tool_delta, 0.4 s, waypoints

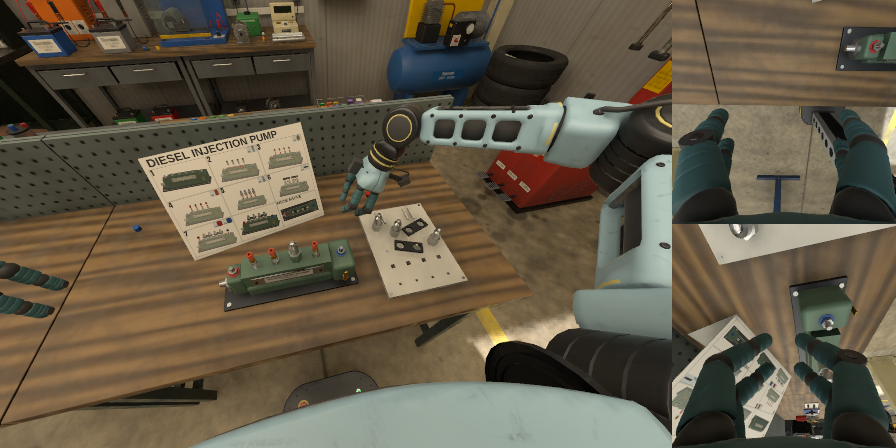R 38 410 387, -39 92 -2, 5 -1 -100, 23, tips 18 -20 131, 19 19 131, -19 19 131, -19 -19 131. L -445 290 94, 0 100 0, 98 0 22, 112, tips 19 66 131, 19 -66 131, -19 -66 131, -19 66 131. Base. Head -13 52. Camera 596, 0 78 62, 100 0 0

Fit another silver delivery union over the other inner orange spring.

R587453515499517497501t500500499i500500500m500501500r500499500 L500500500 B500500500
